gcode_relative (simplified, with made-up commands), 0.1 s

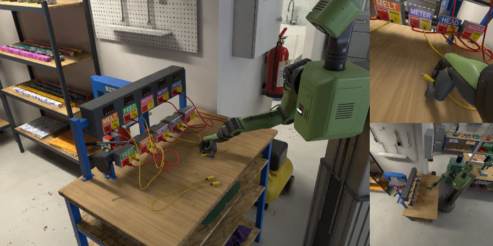R 403 -352 -2, 29 18 -94, 52 -85 0, 11, tips 18 29 106, 18 65 107, 7 44 72, -10 41 64. Base. Camera 633 880 855, -9 -88 -47, -99 13 -3

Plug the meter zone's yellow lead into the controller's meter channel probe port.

G91 G1 X0.0 Y0.0 Z0.0 A0.0 B0.0 C0.0 S10.3
